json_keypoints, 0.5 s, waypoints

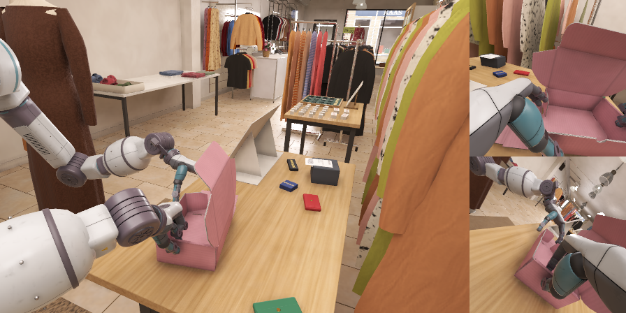R 747 -124 73, 24 20 -95, 13 96 24, 1, tips 22 43 152, 25 73 154, 9 55 79. L 762 109 71, 15 -68 -72, -99 -13 -8, 109, tips 21 7 153, 30 -123 155, 6 -123 154. Base. Camera 885 -743 581, 0 92 -38, 100 1 4
{"right": {"points": [718.5, -147.9, 187.1, 745.8, -134.0, 70.6, 748.5, -114.0, 75.5], "thumb": [22.2, 42.9, 152.1], "index": [24.5, 72.9, 154.4], "middle": [9.1, 55.4, 79.0]}, "left": {"points": [744.4, 190.6, 157.0, 698.4, 101.0, 65.2, 826.0, 117.4, 76.2], "thumb": [21.3, 6.7, 153.1], "index": [29.8, -122.8, 154.6], "middle": [6.1, -122.9, 154.4]}, "base": [0.0, 0.0, 0.000]}

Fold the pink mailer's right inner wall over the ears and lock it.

{"right": {"points": [718.5, -149.7, 188.8, 745.8, -133.3, 72.7, 748.5, -114.1, 77.8], "thumb": [23.2, 54.0, 148.8], "index": [26.5, 60.1, 149.8], "middle": [9.0, 55.1, 79.7]}, "left": {"points": [744.4, 190.5, 157.0, 698.7, 101.0, 65.2, 825.7, 117.2, 76.1], "thumb": [21.3, 6.2, 152.4], "index": [29.8, -122.6, 154.5], "middle": [6.0, -122.8, 154.5]}, "base": [0.1, 0.0, 0.000]}
